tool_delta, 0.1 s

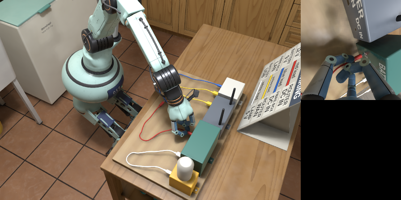R 113 914 626, 32 93 -18, 15 -24 -96, 10, tips 0 1 138, -18 -10 95, -12 11 138. Base. Camera 1825, -2 76 65, 100 3 0

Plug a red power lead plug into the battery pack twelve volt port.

R503504501499500501499t500511490i500500500m508491495 B500500500
